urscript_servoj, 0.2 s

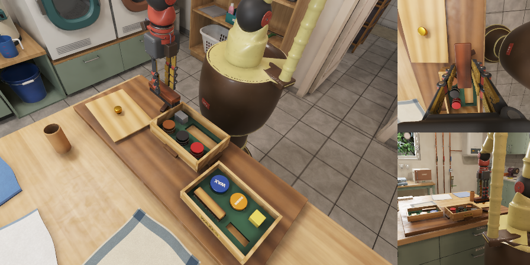R joints -9 -9 34 112 -2 43 -91, 436 62 1036, 1 -2 -100, -98 -20 0, 39. Torso joints 250. Camera 693 616 1505, -40 -52 -76, -84 53 8
servoj([-0.1642, -0.1648, 0.5905, 1.9631, -0.0300, 0.7478, -1.5901])
rq_move(179)
set_torso([0.250])

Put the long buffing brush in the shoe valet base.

servoj([-0.2999, -0.1700, 0.5912, 1.9705, -0.0140, 0.7479, -1.4835])
rq_move(197)
